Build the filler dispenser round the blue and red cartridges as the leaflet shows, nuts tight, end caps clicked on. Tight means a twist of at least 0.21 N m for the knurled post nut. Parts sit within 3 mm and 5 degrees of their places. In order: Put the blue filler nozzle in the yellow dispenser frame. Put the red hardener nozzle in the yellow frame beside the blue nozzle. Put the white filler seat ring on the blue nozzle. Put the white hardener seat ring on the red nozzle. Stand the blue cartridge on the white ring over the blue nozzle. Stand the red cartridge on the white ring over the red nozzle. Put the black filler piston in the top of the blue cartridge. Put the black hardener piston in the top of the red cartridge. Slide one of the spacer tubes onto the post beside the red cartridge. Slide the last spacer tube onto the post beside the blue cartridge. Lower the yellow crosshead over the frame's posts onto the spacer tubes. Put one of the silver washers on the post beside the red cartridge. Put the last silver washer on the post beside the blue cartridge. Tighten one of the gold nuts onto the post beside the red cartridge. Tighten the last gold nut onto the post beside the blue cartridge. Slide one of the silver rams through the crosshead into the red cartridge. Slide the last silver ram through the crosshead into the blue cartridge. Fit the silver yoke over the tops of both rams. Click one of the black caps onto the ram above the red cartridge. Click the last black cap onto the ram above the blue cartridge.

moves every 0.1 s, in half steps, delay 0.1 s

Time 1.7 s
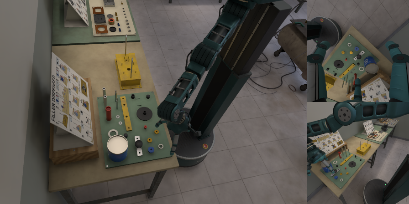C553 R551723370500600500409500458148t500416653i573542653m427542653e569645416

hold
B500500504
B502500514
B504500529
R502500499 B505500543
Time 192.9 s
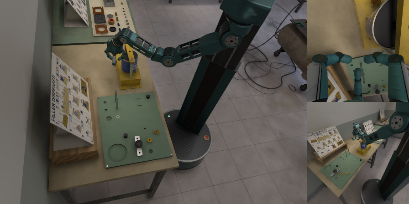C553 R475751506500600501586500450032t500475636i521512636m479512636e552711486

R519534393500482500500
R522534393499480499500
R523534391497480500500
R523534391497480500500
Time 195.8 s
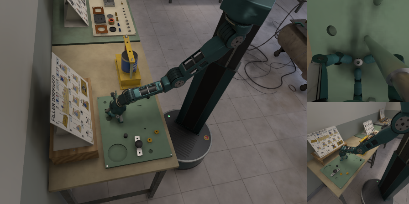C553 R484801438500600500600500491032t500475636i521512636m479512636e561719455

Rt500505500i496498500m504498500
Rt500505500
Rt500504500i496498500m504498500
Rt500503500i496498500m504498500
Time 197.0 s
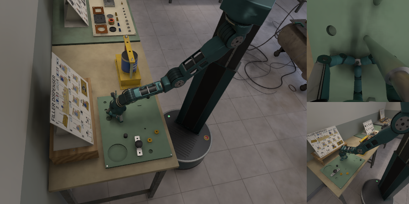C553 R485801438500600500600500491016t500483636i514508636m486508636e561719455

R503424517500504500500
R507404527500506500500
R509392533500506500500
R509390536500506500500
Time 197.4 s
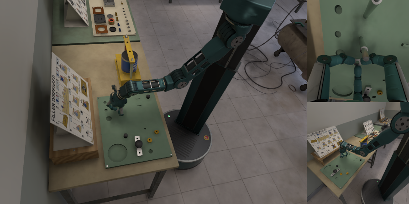C553 R485784442499600500599501488016t500483636i514508636m486508636e566724458

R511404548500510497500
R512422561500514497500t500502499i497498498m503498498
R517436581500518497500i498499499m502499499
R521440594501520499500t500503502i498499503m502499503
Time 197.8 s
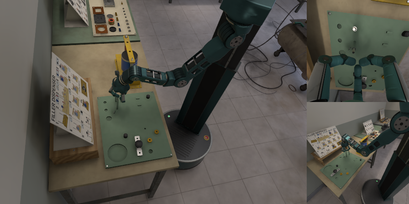C553 R488766453500600500598500480008t500486635i510506634m490506634e567726462

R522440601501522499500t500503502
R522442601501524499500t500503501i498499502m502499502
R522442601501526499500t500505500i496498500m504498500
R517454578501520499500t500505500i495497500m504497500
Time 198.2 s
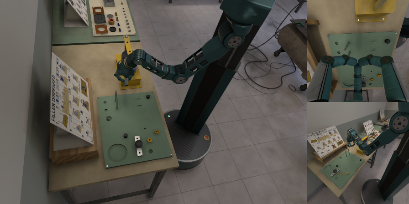C553 R492754474500600500594500465003t500489636i508505637m492505637e568727469

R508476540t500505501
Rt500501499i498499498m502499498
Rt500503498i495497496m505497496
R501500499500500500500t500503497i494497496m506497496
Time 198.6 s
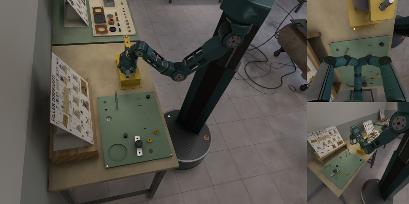C553 R494749481500600500591500459000t500492637i507504638m493504638e567726473

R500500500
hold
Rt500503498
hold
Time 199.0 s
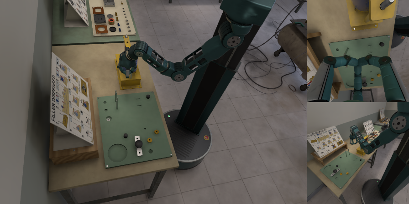C553 R494749481500600500591500459000t500492637i507504638m493504638e567726473

hold
R496506482499496499500
R491514459499490496500t500498501i499500500m501500500
R484522432499484493500t500481511i515509509m484509509
R479528415497482491500t500467515i532518514m469518513
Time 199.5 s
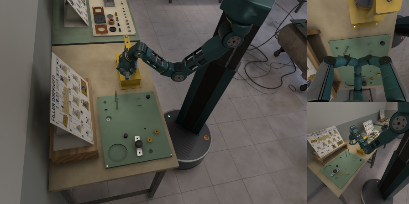C553 R493751478501600500592499461000t500492637i507504639m493504638e566725472

R475532402495480489500t500464512i533519512m467519512
R473534398495480489500i523513506m476514506
R475534399496480487500i511506501
R476534401496480487500
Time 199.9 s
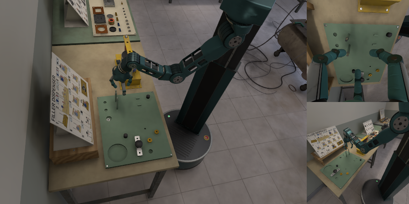C553 R489757459510600498596490475074t500454653i539523653m461523652e561721465

R475532402497482489500t500497500m499501500
R477528408497484491500t500498500
R483522428497488494500
R489516452497492497500
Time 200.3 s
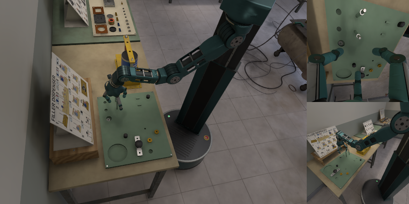C553 R484764439519598498597481488084t500450653i543525653m456525653e553712455

R495508477499496499500
hold
hold
hold
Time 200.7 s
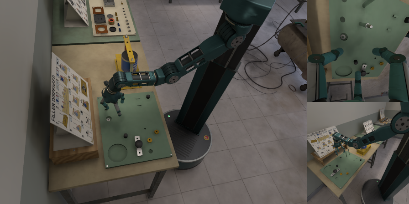C553 R483766432521598498597479491084t500450653i543525653m456525653e551708452

hold
R500508500e500510500
R500524500e500524500
R500540500e500540500
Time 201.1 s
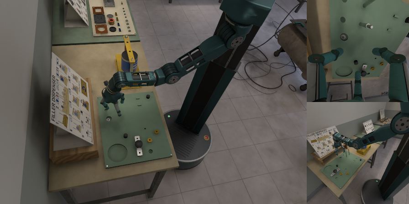C553 R483767432521598498597479491084t500450653i543525653m456525653e551709452

R500552500e500546500
R500558500e500548500
R500552500e500546500
R500544500e500546500
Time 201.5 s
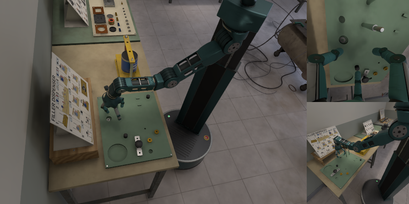C553 R483778432521598498597479491084t500450653i543525653m456525653e551717452

R500542500e500546500
R500544500e500546500
R500536500e500546500
R500520500e500532500
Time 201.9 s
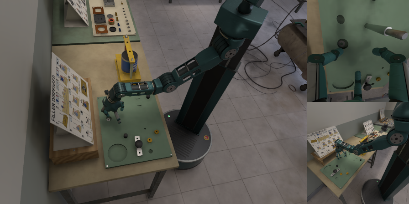C553 R483787432521598498597479491084t500450653i543525653m456525653e551727452

hold
hold
R500510500
R500520500
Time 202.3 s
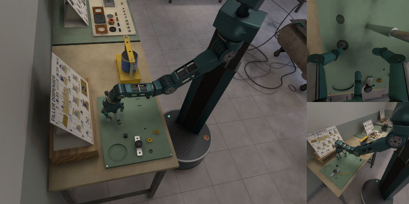C553 R483788432521598498597479491084t500450653i543525653m456525653e551731452

R500526500
R500528500
R501526499
R500520500
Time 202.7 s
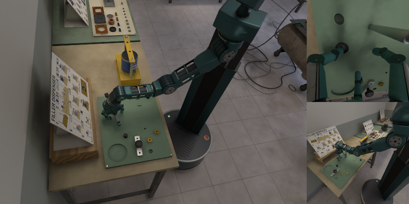C553 R483794432521598498597479491084t500450653i543525653m456525653e551731452

R500512500
R500508500
R500506500
R500506500
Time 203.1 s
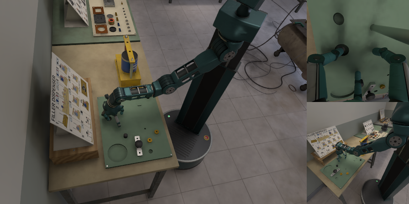C553 R482796432521598498597479491084t500450652i543525653m456525653e550730452

hold
hold
R503504500
R503502500t500498500
R507502502
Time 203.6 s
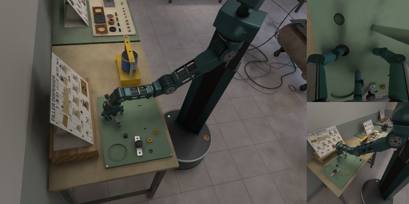C553 R482796432520598498598480491083t500451652i543525653m456525653e551731452

R508502503
R511502503
R511502503
R508502503
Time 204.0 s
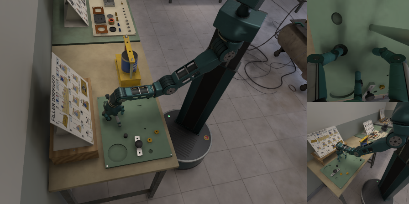C553 R484796433520598498598480491084t500449652i543525653m456525653e552732452

R507502502
hold
hold
Rt500501501
